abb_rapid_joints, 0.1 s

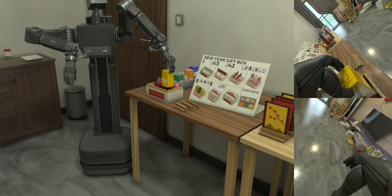R joints 101 35 -108 107 57 -67 83, 555 -90 925, 0 0 -100, 100 0 0, 81, tips 13 -10 103, 18 89 104, 3 90 105, -11 90 102, -24 88 86. L joints 134 -1 135 112 110 24 90, 474 473 952, 0 0 -100, -80 -60 0, 47, tips 13 -8 104, 20 -68 105, 5 -68 105, -9 -35 47, -18 -34 43. Torso joints 669. Base. Camera 2113 290 1386, -94 3 -35, 4 100 -2
T_ROB_R: MoveAbsJ [100.9,34.6,-108.1,107.5,57.1,-67.5,83.3], vmax, fine, tool0;
T_ROB_R: g_MoveTo 80.6;
T_ROB_R: Set_thumb [12.5,-10.4,103.3];
T_ROB_R: Set_index [17.8,89.0,104.3];
T_ROB_R: Set_middle [3.3,89.6,105.3];
T_ROB_R: Set_ring [-10.5,89.9,102.2];
T_ROB_R: Set_little [-23.7,87.8,85.8];
T_ROB_L: MoveAbsJ [134.2,-1.0,135.2,112.4,110.4,24.4,89.6], vmax, fine, tool0;
T_ROB_L: g_MoveTo 47.2;
T_ROB_L: Set_thumb [12.6,-8.5,104.4];
T_ROB_L: Set_index [20.2,-68.5,105.3];
T_ROB_L: Set_middle [5.3,-68.1,105.2];
T_ROB_L: Set_ring [-8.7,-34.6,47.5];
T_ROB_L: Set_little [-18.1,-34.1,43.4];
Set_torso [668.6];
Set_base [0.0,0.0,0.0];

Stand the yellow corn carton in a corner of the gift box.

T_ROB_L: MoveAbsJ [125.4,-1.7,134.6,112.0,123.4,29.4,81.9], vmax, fine, tool0;
T_ROB_L: g_MoveTo 32.4;
T_ROB_L: Set_thumb [13.5,-19.3,103.5];
T_ROB_L: Set_index [19.7,-63.2,105.0];
T_ROB_L: Set_middle [5.1,-61.7,104.2];
T_ROB_L: Set_ring [-8.8,-34.7,47.2];
T_ROB_L: Set_little [-17.8,-34.1,43.4];
